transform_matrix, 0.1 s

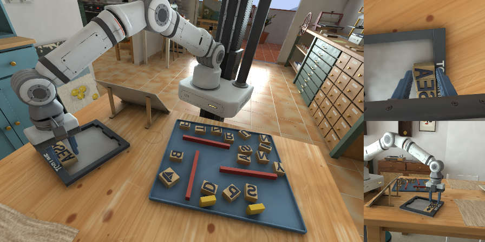R 762 -83 41, 0 0 -100, 100 -4 0, 44. Base. Camera 865 386 460, -68 -43 -59, -58 81 8
matrix: 0.038 0.999 0.004 0.762 0.999 -0.038 0.001 -0.083 0.001 0.004 -1.000 0.041; gripper: 0.044
base: 0.000 0.000 0.000

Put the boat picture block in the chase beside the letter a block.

matrix: 0.038 0.999 0.005 0.761 0.999 -0.038 0.001 -0.083 0.001 0.005 -1.000 0.050
